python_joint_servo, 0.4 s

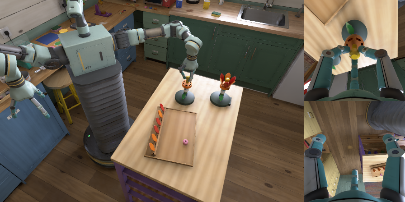R joints -17 128 31 111 -85 103 94, 377 -351 347, 0 0 -100, 0 100 0, 142, tips 0 -82 147, 71 41 147, -71 41 147. L joints 110 79 -101 100 -126 120 -160, 405 503 196, 0 0 -100, -76 -65 0, 26, tips 0 20 147, 17 -11 146, -20 -11 148. Torso joints 405. Base. Camera 1126 -170 991, -60 34 -73, 49 87 0
right.servo_j([-0.292, 2.232, 0.541, 1.942, -1.485, 1.795, 1.635])
right.gripper.move(0.142)
right.move_thumb(0.000, -0.082, 0.147)
right.move_index(0.071, 0.041, 0.147)
right.move_middle(-0.071, 0.041, 0.147)
left.servo_j([1.911, 1.385, -1.766, 1.740, -2.201, 2.093, -2.793])
left.gripper.move(0.026)
left.move_thumb(0.000, 0.020, 0.147)
left.move_index(0.017, -0.011, 0.146)
left.move_middle(-0.020, -0.011, 0.148)
torso.move(0.405)
base.move(0.000, 0.000, 0.000)

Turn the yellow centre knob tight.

left.servo_j([1.913, 1.386, -1.766, 1.740, -2.202, 2.096, -2.802])
left.gripper.move(0.035)
left.move_thumb(0.000, 0.024, 0.146)
left.move_index(0.021, -0.012, 0.146)
left.move_middle(-0.022, -0.013, 0.147)
